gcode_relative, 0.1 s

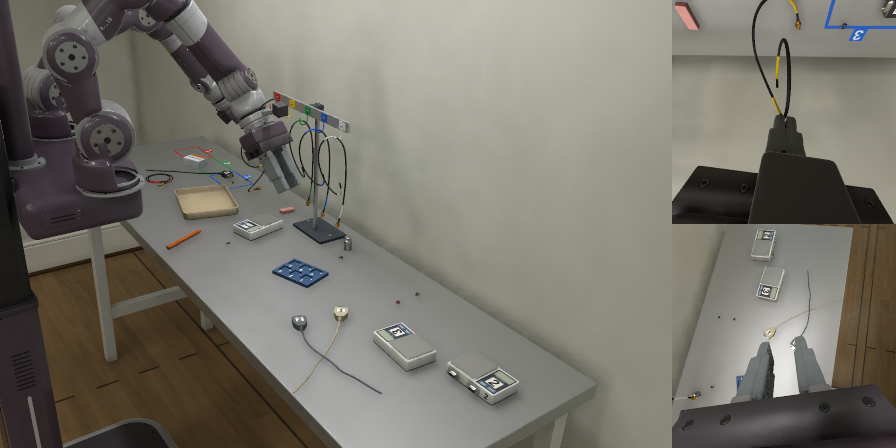R 358 -374 314, 19 -54 -82, -95 -33 0, 27. L 645 272 210, 66 -5 -75, 17 98 9, 1. Base. Camera -318 -1441 819, 54 72 -43, 81 -59 3

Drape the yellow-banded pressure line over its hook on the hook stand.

T2 G91 G1 X-3.3 Y2.4 Z18.6 A0.9 B-0.6 C-3.8 S0.0
